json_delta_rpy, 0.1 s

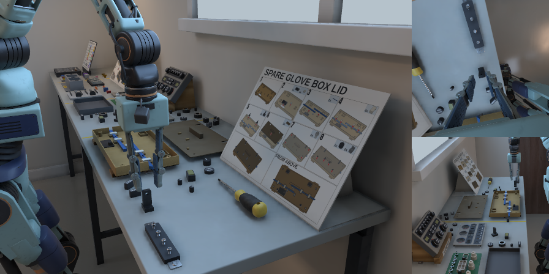R 285 -408 75, 0 0 -100, -100 3 0, 32. Base. Camera 87 -1110 422, 41 85 -33, 90 -44 -1

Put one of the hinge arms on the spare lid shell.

{"arm": {"position": {"x": -2.1, "y": 0.1, "z": -5.2}, "rotation": {"roll": 0.0, "pitch": 0.0, "yaw": -0.2}}}
